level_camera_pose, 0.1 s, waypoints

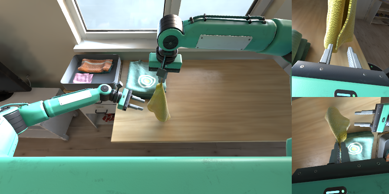R 67 384 365, 0 99 10, -100 -1 7, 5. L -23 581 361, 94 31 -17, -18 0 -98, 39. Base. Head 0 54. Camera 1460, 0 81 58, 100 0 0
R517596341500599510400499507005 L494645340594531483482500402039 B500500500 E500500

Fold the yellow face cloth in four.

R517596341500599510400499507007 L494645340594531483483500402039
